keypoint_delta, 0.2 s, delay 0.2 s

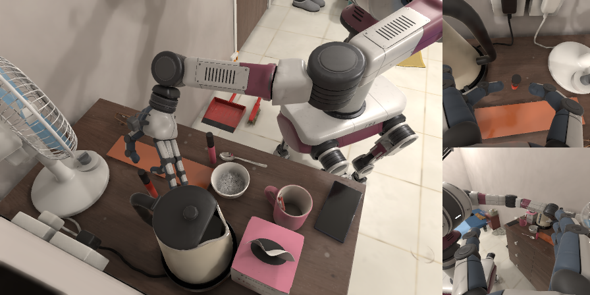R -57 266 867, 40 7 -91, -91 -4 -40, 126, tips 0 -75 145, 23 74 147, 0 74 147, -23 74 147. L -210 545 340, -38 72 -58, -84 0 55, 39, tips 0 29 129, 23 -102 129, 0 -27 131, -23 -101 131. Camera 676, -4 81 58, 100 5 0

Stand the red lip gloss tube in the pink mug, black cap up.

R500500500 L492524486507500495491500505t500496500i500499500m500505500r500499499
